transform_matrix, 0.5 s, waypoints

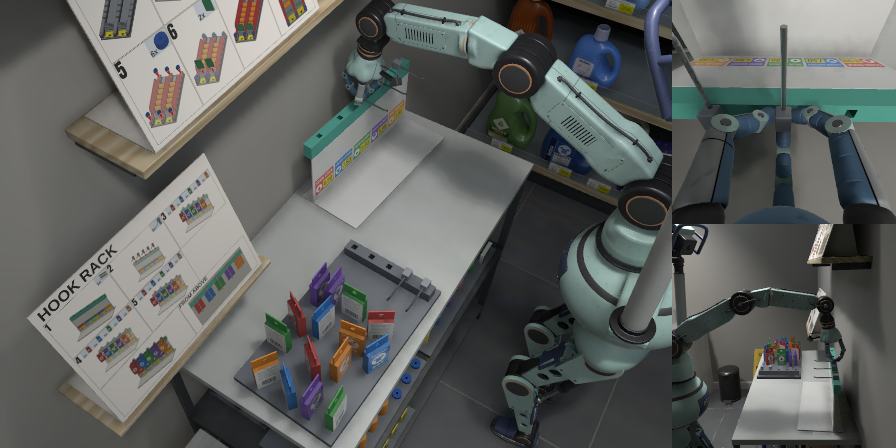R 707 -50 1067, 18 -4 -98, 61 79 7, 16, tips 0 -18 146, 14 8 146, -12 6 144. Base. Camera 107 1094 2184, 31 -53 -79, -86 -50 0
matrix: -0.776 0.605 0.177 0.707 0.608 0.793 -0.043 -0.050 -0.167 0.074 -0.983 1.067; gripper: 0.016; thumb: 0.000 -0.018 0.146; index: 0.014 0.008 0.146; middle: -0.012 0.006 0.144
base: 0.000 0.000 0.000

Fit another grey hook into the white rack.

matrix: -0.776 0.606 0.176 0.708 0.609 0.792 -0.043 -0.050 -0.165 0.074 -0.984 1.065; gripper: 0.043; thumb: 0.000 -0.032 0.146; index: 0.028 0.016 0.146; middle: -0.023 0.013 0.146
